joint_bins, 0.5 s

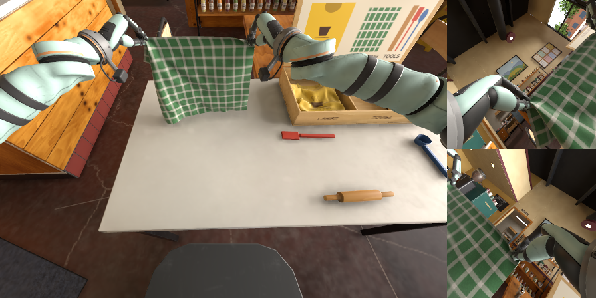R joints 81 58 -60 104 19 -43 89, 672 -73 1055, 68 34 -65, 58 29 76, 0, tips 13 33 106, 16 39 104, 4 39 106. L joints 58 68 -33 105 34 -32 62, 669 217 1054, 71 -29 -65, -60 24 -76, 0, tips 13 -36 105, 18 -45 106, 4 -36 104. Torso joints 180. Base. Head 0 46. Camera 180 0 1282, 53 0 -85, 0 -100 0

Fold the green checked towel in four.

117 139 118 167 156 94 130 0 128 128 128 128 128 128 128 128 128 102 146 127 166 140 103 142 0 128 128 128 128 128 128 128 128 128 128 128 128 128 128 128
